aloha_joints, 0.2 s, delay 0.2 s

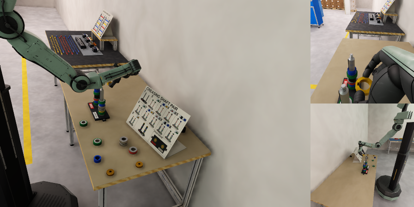R joints -42 36 67 49 -108 -43, 362 483 252, -50 -18 -85, -34 94 0, 20, tips 23 29 129, 23 83 131, 8 54 78, -14 51 68. Torso joints 787. Base. Camera 743 -841 947, -4 86 -51, 98 12 13
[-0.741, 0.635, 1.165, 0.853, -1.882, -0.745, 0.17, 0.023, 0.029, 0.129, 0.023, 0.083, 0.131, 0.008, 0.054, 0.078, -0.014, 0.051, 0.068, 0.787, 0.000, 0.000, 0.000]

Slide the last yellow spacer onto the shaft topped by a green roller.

[-0.767, 0.504, 1.341, 0.865, -1.895, -0.690, 0.04, 0.022, 0.033, 0.127, 0.024, 0.076, 0.129, 0.008, 0.054, 0.077, -0.014, 0.052, 0.068, 0.787, 0.000, 0.000, 0.000]
